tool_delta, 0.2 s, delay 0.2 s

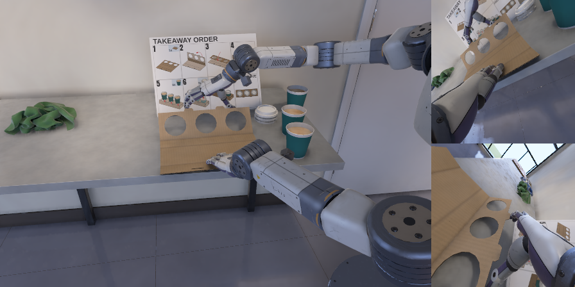R -21 461 972, -11 98 15, -98 -8 -16, 96, tips 15 -36 106, 20 130 106, 4 130 108, -13 131 104, -31 125 83. L 53 548 660, -5 99 12, 32 13 -94, 32, tips 56 -104 75, 27 -145 95, 5 -157 97, -18 -146 96, -40 -123 84. Base. Camera 1279, 0 52 85, 100 0 0

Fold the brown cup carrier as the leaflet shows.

R558501479483509501500t500500500i502500500m500500501l500500501 L501503508495501500485t499500500i501504504m499511513r500504504l500499502 B500500500
